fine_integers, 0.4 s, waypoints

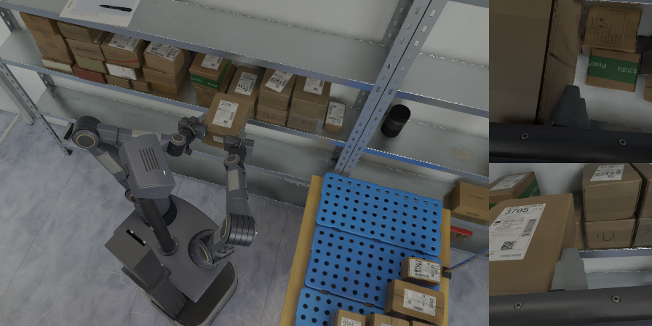R 472 -8 1248, 82 46 -34, 46 -88 -7, 0. L 431 159 1250, 92 18 -35, -21 98 -6, 0. Base. Camera -252 -527 2583, 40 28 -87, 60 -80 2
47243,-810,124780,-22801,-4945,-15639,0,43134,15862,124958,-2426,19136,845,0,0,0,0

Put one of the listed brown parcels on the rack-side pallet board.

46117,1554,125345,-22359,-5493,-15441,33,43143,14077,125375,-1929,19044,343,113,300,-293,-147
